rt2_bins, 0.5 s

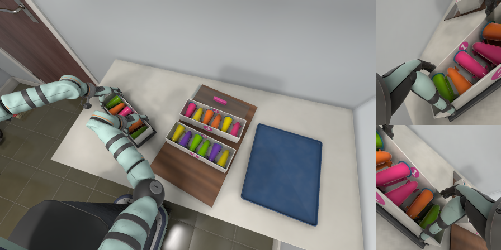R 531 -21 68, -6 1 -100, 89 -45 -5, 81, tips 10 -15 101, 18 89 104, 3 88 105. L 623 157 66, -5 0 -100, -89 46 5, 81, tips 8 12 102, 18 -94 102, 4 -91 103. Base. Camera 307 -368 760, 39 17 -91, 30 -95 -5

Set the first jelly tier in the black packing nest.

0 128 128 126 128 128 128 13 128 123 128 129 131 128 128 132 128 128 128 126 128 128 128 10 127 131 127 128 127 127 128 125 128 128 128 128
